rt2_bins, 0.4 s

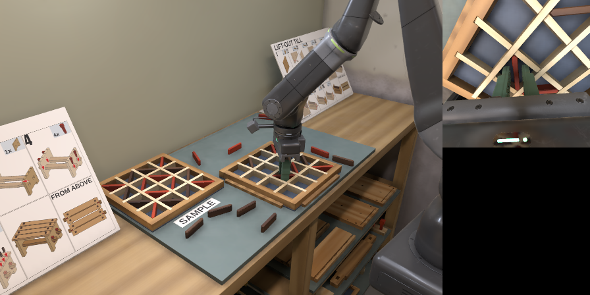R 468 52 32, 0 0 -100, 78 -63 0, 18. Base. Camera -85 767 575, 66 -59 -46, -67 -74 -1

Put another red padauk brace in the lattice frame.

0 131 111 161 129 129 110 214 128 128 128
